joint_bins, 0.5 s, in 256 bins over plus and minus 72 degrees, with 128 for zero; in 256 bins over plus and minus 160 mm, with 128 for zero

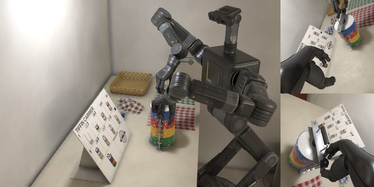R joints 137 35 -114 141 77 -61 91, 325 -61 263, 0 0 -100, 94 35 0, 32, tips 14 23 124, 24 70 125, 6 70 125, -10 41 66, -21 39 59. L joints 106 59 -85 82 125 -86 -52, 474 291 323, 0 0 -100, -18 98 0, 45, tips 15 -17 124, 24 -77 126, 6 -77 125, -10 -40 66, -22 -39 60. Torso joints 300. Base. Camera 901 1257 954, -28 -85 -44, -95 31 0

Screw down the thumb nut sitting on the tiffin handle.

128 128 128 128 128 128 128 65 129 132 128 127 125 128 128 125 128 128 128 128 128 128 128 128 128 128 128 128 128 128 121 128 128 128 128 128 128 128 128 128 128 128 128 128 128 128 128 128 128 128
